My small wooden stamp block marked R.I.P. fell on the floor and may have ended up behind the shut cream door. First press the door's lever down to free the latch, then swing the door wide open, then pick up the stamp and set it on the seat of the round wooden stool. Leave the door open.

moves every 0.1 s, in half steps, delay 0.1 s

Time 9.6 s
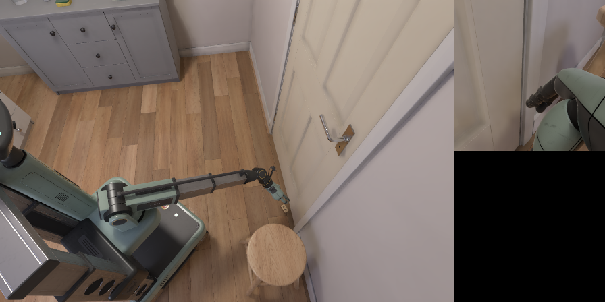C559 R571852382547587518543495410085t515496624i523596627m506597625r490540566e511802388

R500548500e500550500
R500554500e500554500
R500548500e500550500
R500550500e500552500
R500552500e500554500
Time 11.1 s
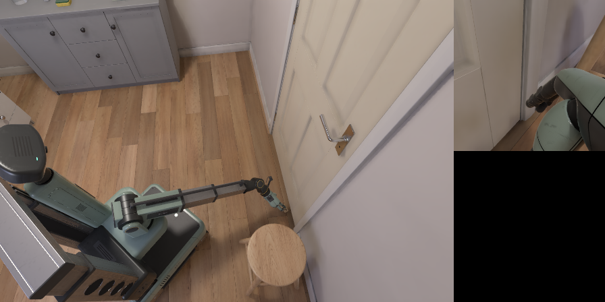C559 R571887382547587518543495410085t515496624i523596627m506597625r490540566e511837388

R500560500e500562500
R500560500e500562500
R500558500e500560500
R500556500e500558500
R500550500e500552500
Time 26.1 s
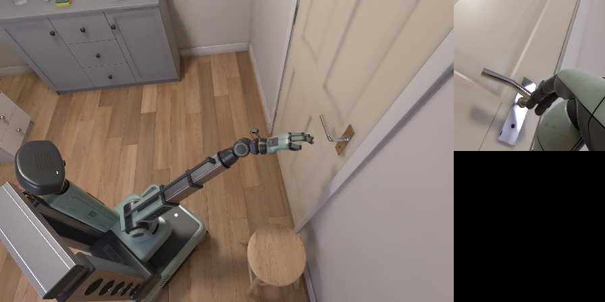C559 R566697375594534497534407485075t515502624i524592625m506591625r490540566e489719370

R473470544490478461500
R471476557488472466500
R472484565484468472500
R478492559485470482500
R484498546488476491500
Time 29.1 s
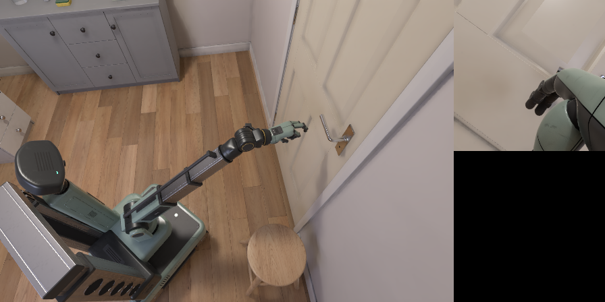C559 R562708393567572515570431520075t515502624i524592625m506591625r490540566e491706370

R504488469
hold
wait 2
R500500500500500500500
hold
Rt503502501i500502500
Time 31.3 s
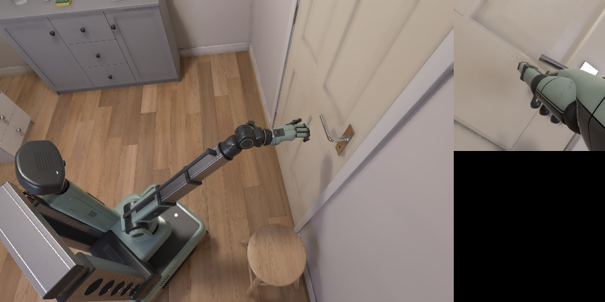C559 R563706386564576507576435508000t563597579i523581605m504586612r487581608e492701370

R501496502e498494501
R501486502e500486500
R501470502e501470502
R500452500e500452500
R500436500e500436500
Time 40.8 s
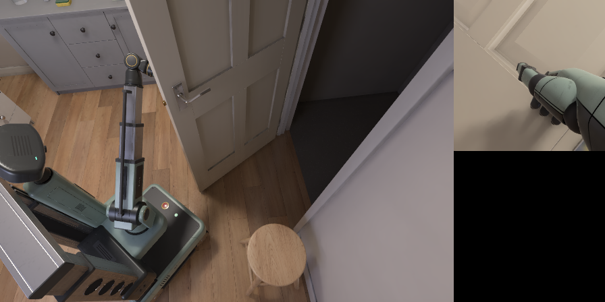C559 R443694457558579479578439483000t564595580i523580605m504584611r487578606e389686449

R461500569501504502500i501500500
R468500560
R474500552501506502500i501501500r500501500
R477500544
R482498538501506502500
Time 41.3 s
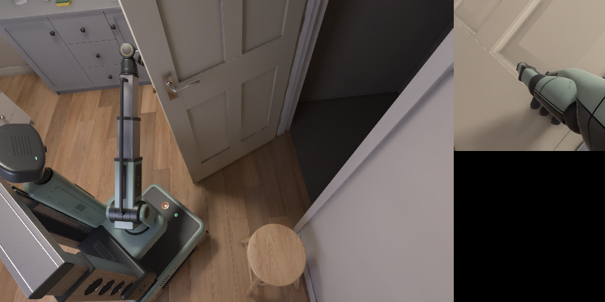C559 R434695471556580478578440481000t564595580i523580605m504584611r487578606e382685464

R485498535
R489498529500504500500
hold
R498500507500502500500
hold
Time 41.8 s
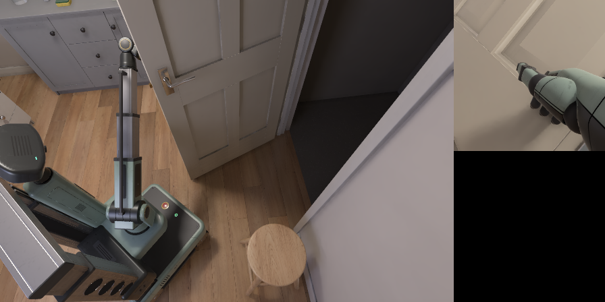C559 R431694478555580476577440478000t564595580i523581605m504584611r487579605e380684472

hold
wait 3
R504498499i499499500r499500501
hold
hold
R506478498503500497500
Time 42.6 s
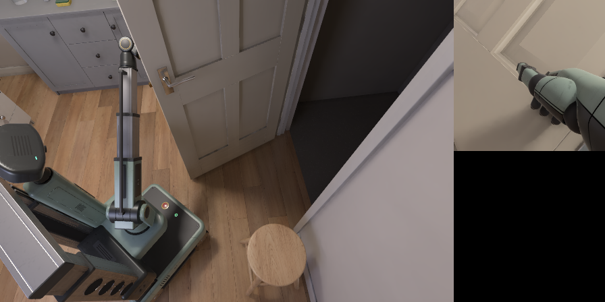C559 R431694478555580476577440478000t564595580i523580605m504584611r487578606e380684472

R506458498504500494500i501500500
R505436496507500489500
R501432496506500487500r500500499
R475436496505498483500
R446444496503496480500
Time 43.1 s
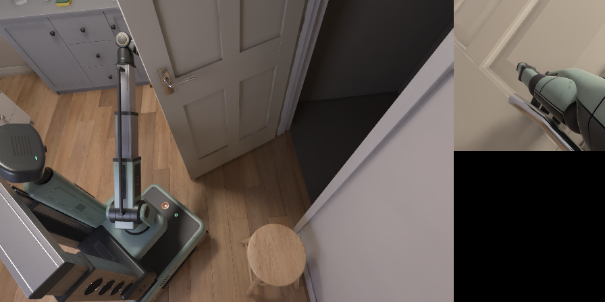C559 R431685478560577478574437476000t564595580i523580605m504584611r486578606e379678472

R409452496502494476500
R387458491501494472500
R374468479502494470500
R375482464504492469500
R384502441506492470500
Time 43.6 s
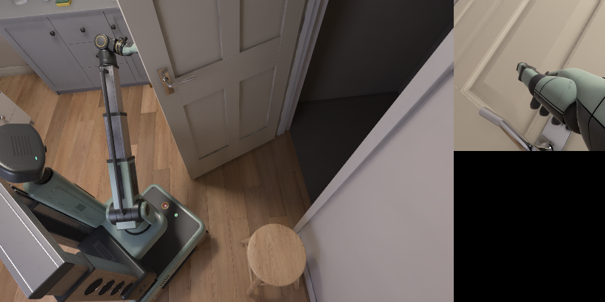C559 R414676477572567482563426477000t564595580i523580605m504584611r486578605e361677468

R399520423510492473500
R425536403514492478500
R452546390516490486500
R484554378518490491500
R508558374518488496500
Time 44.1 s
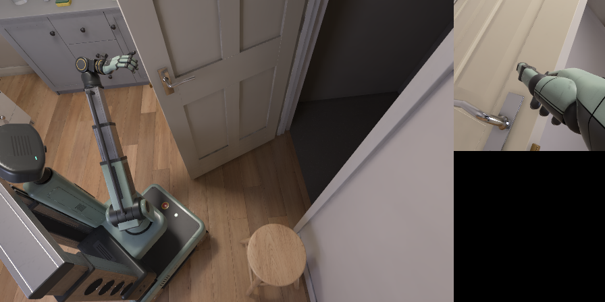C559 R394680459585553493550417474000t564595580i523580605m504584611r486578605e343690449

R532560376517488500500
R550562383514484504500
R566564392513484508500
R578566402510482509500
R590568419505478513500
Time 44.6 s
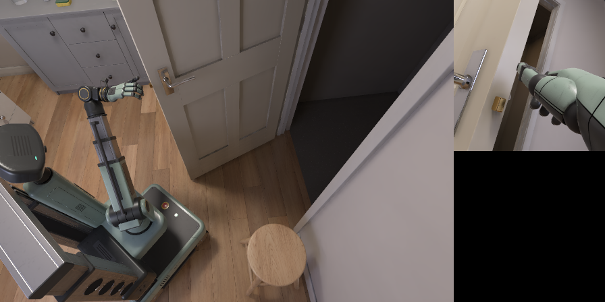C559 R402693435584554508554421471000t564595580i523580605m504584611r486578605e348703419

R599570439499472515500
R607572462496468518500
R610570480492466520500
R604566501487464517500
R598560514484462514500
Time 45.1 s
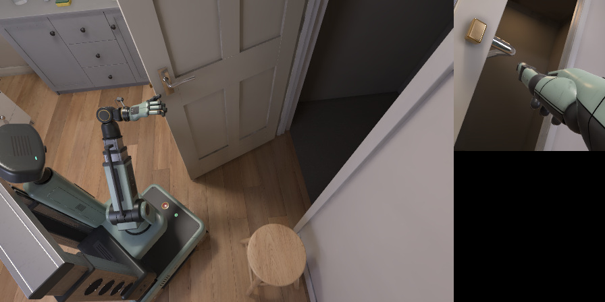C559 R420707425575562522566427482000t564595580i523580605m504584611r486578605e366714398

R588552526481462513500
R579546531479460512500
R566540532480460509500
R554534527481462507500
R542526521483462506500
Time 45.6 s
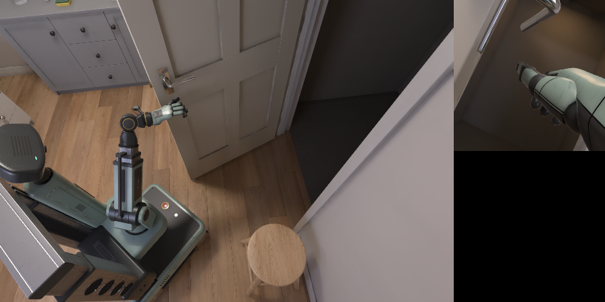C559 R438719431559574532574434514000t564595580i523580605m504584611r486578605e384718390

R531520516484464503500
R524518513484464502500
R519516512485464501500
R517514511485464501500
R514512510487464500500
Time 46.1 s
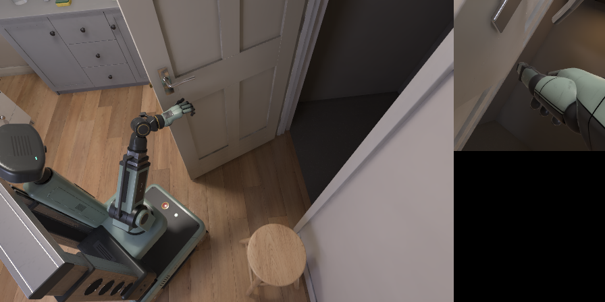C559 R444724434549579537568439540000t564595580i523580605m504584611r486578605e395719386

R510510511489470500500
R505506513492476501500
R500504517494486502500
R494502519
R489502523
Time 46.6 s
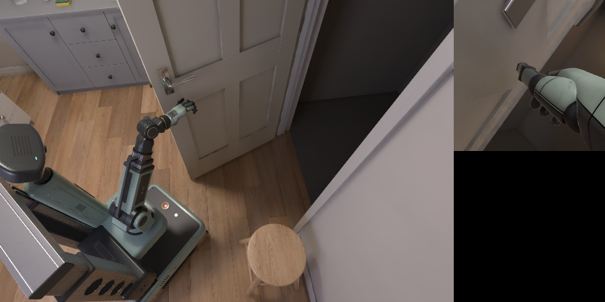C559 R445726437541582540560443556000t564595580i523580605m504584611r486578605e401718383

R486500526
R485500529500500500500
R485500529
R485500529
R483498529500502500500
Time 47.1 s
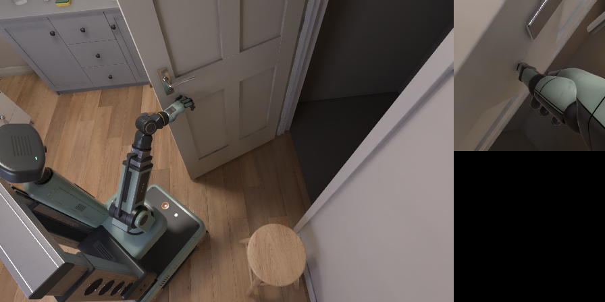C559 R441726442541582539559443557000t563596580i523580605m504584611r486578605e399718387

R482498532t503499500
R480498535
R479500537500502500500
R477500542500504500500t502499499
R471500551
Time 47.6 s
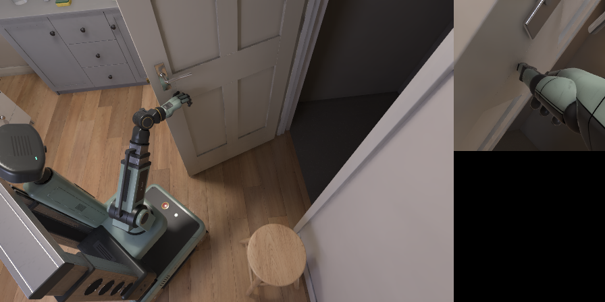C559 R437726449542582539560443556000t564596580i523580605m504584611r486578605e396717393

R468500560500504500500
R463500570500504500500
R460500580500506500500t502500500
R457498589500506500500
R456498596498506501500
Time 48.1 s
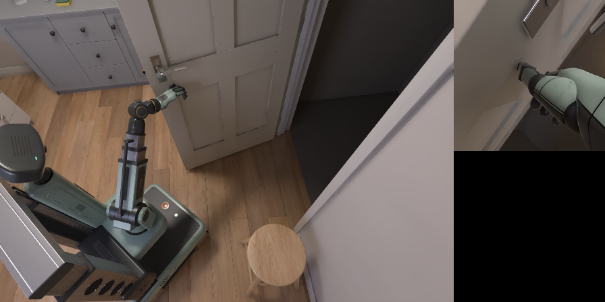C559 R430726462544582538562442553000t564596579i523580605m504584611r486578605e390717405

R458498598498506501500t502499500
R461500594498506501500
R467500586500506500500t502499500
R472500578500506500500t500499500
R475500568t499500500
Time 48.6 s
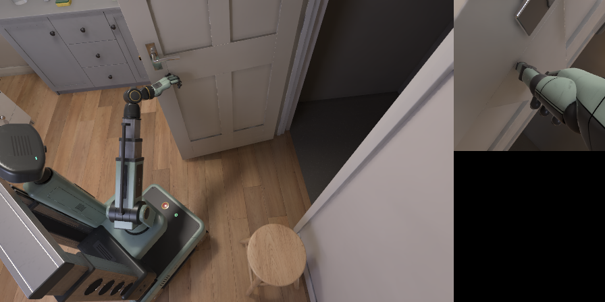C559 R422726481545582535565443550000t566595580i523580605m504584611r486578605e382715424

R481500560500504500500
R483498548
R489498534
R497498497
R505500460
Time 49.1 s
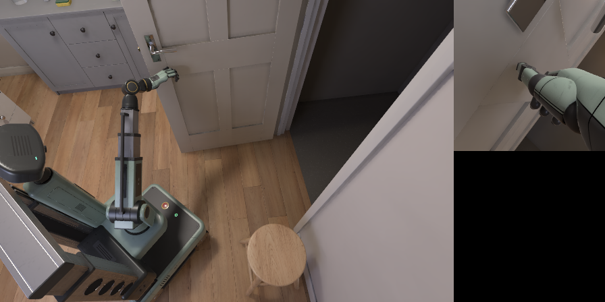C559 R418726492546582534566443549000t565595579i523580605m504584611r486578605e378714437

R511500437
R511500437
R511500458500502500500
R505498479
hold
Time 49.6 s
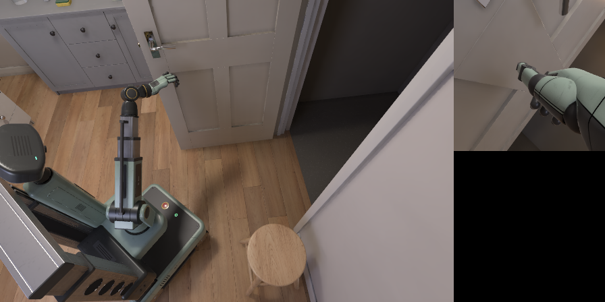C559 R419726482546582534566443549000t565595579i523580605m504584611r486578605e379715428

R502498499
hold
hold
Rt502498502i500501502
Rt511478515i499506511m501503503r500496499
Rt506447534i500516519m501509509r501482495
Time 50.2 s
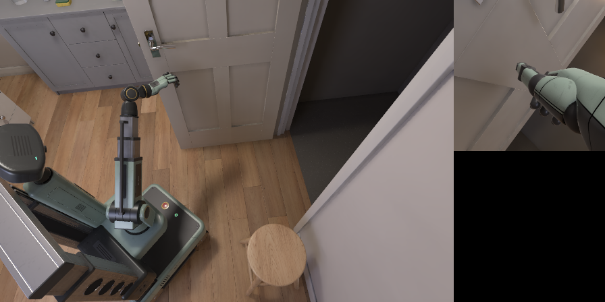C559 R419726482546582534566443548000t566594581i523581607m504584611r486578605e379714427

Rt478420542i500519516m501517512r502468480
Rt443413530i501515508m501517510r503468469
Rt446441513i500506502m501509505r502481471
Rt467469499i500504500m501505502
Rt488489497r501499493
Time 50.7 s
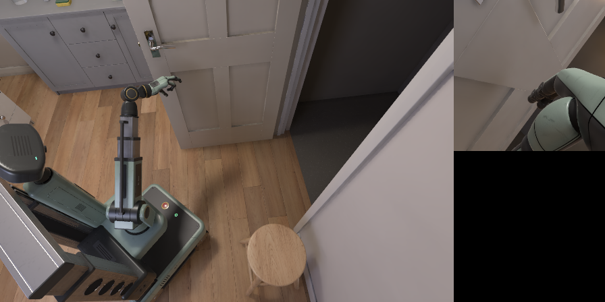C559 R419726482547582534566443548090t528499626i524604625m506604625r489542576e379714427

Ri500502499m500502500r501499495
R502502499
R502514499t499500500e502514499
R502532499t499500500e501530497
R502548499e501546497
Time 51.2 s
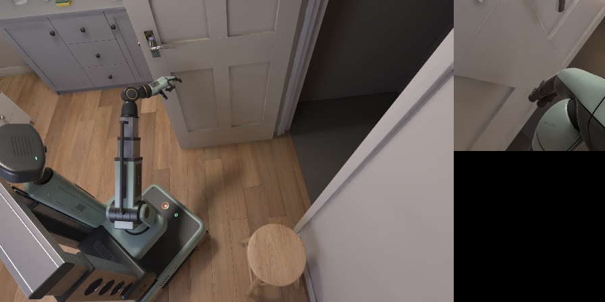C559 R419727482546582534566443548096t516488623i524605624m506606625r490540566e379715427

R502550499e499550498
R500554500e500554500
R500550500e500552500
R500552500e500552500
R502544499e500546500
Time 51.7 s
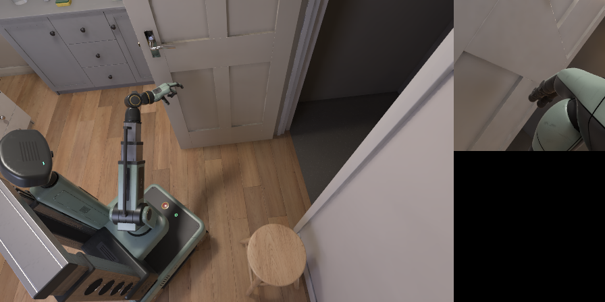C559 R419738482546582534566443548096t515488623i524606624m506606625r490540566e379725427

R503544501e502546499
R503550501e502550499
R502552499e502554499
R502544499e502546499
R502526499
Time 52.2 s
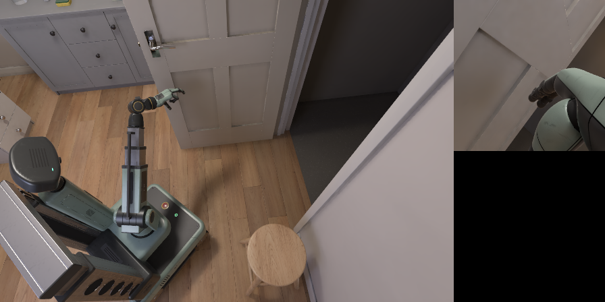C559 R419749482546582534566443548096t515488623i524606624m506606625r490540566e379736427

hold
hold
hold
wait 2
R511514490501506504500t500501501i500499501m500499500
R525530476502514506500i500497501m500498500
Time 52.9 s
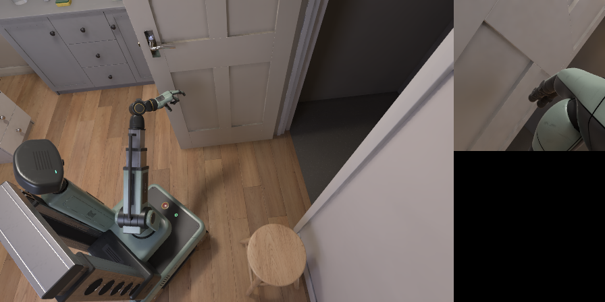C559 R419751482546582534566443548096t515488623i524606624m506606625r490540566e379739427

R542554457503524509500i500496501m500499500
R557570444504532511500t500505501i500496501m500499500
R564584435503536516500i500497500m500496500
R571588430503540516500t500506501i500496500m500495500
R570590428503540516500m500495500
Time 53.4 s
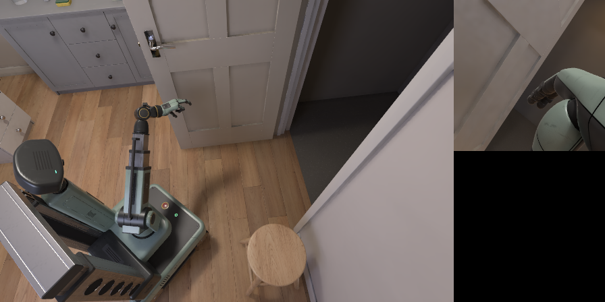C559 R428762473546584528577446535095t515492624i524601625m506604625r490540566e383747424

R572590428505542515500i500499500m500499500
R569590427507542514500t500506501i500497501m500497500r500500499
R572590428507542514500t499500500i500499500
R571590426507542513500t500499500
R571592426507542513500i500501500
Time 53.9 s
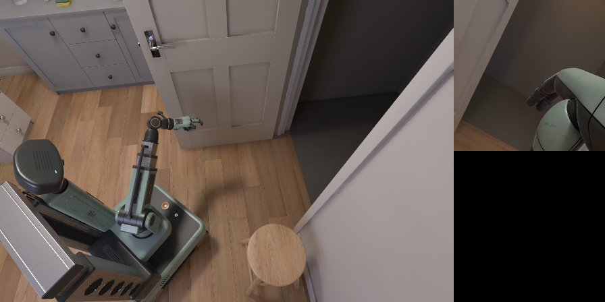C559 R442781458543588519589455509083t515499625i523596626m506598625r490540566e392760420

R569592427508542512500i500501500r500500501
R569592427510542511500
R569590427510542511500
R569590427512542509500
R569592427512542509500
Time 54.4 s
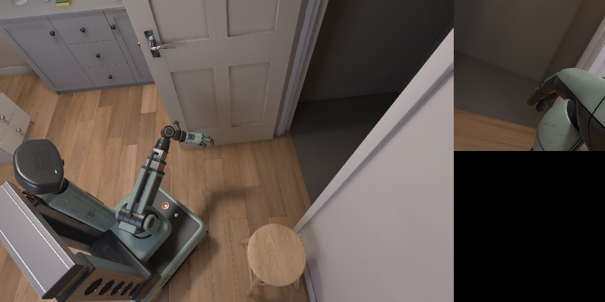C559 R457801442540591513590463479086t515496625i524597626m506598625r490540566e403773416

R569592425511542507500
R569592425511542507500
R567592425513544506500
R568592427513544506500
R568592427512544504500
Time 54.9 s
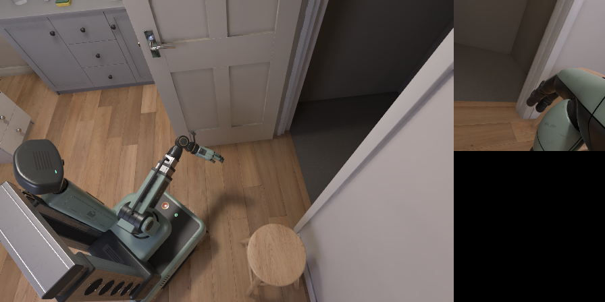C559 R471820427538592509581471449086t515496625i524597626m506598625r490540566e416787411

R568592427512542504500
R567592425513542502500
R565592426513542502500
R565592426513544502500
R565592426513544500500
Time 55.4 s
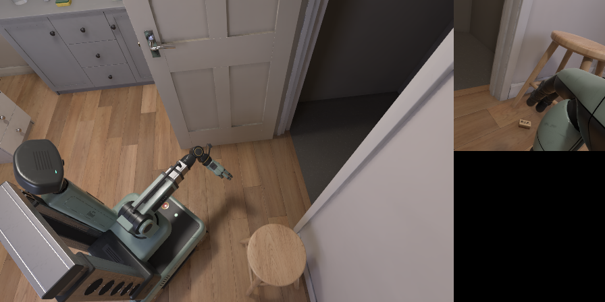C559 R485840411538592506562480424086t515496625i524597626m506598625r490540566e431800407

R567592425512544498500
R565592426512544498500
R565592426512544498500
R565592426512544498500
R564592424509542497500
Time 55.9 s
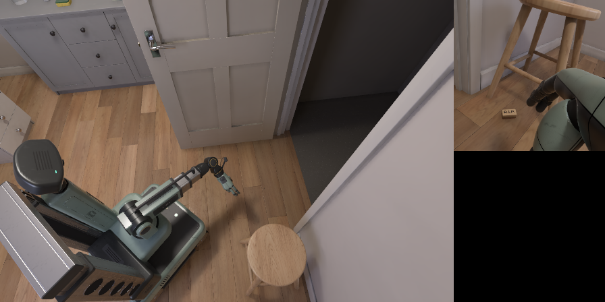C559 R499860396540591503535488407086t515496625i524597626m506598625r490540566e447815401

R564592424509544495500
R564592422509544495500
R564590422509544495500
R566590422508544493500
R564590422508542493500
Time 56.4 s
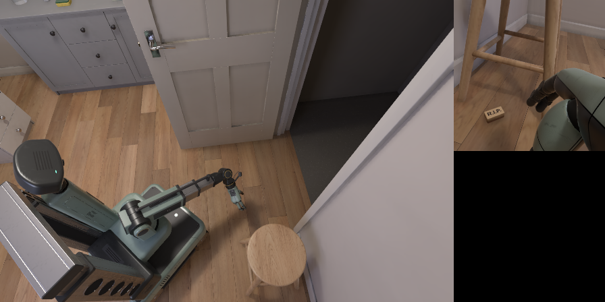C559 R513879379543590497504494400086t515496625i524597626m506598625r490540566e466830395

R565588420507542491500
R564586418506542492500
R564586416506542492500
R560582419506540492500
R556576425504536492500
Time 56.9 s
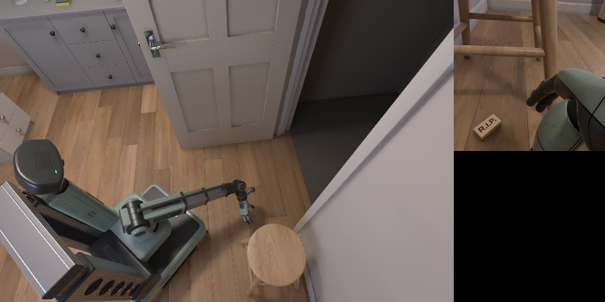C559 R526898362546588488474500404086t515496625i524597626m506598625r490540566e486846386

R546562439504530494500
R535546454502524495500
R520526474
hold
R503502497
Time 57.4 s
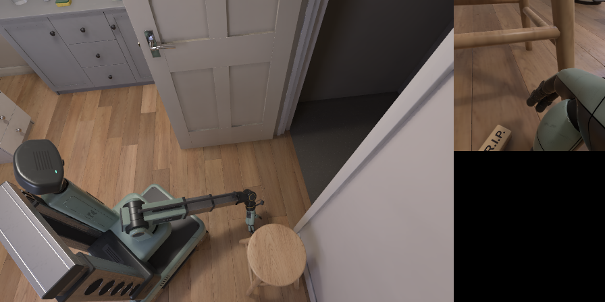C559 R535910350547586481455505411086t515496625i524597626m506598625r490540566e500857378

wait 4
R499498503
hold
hold
R498500501
hold
hold
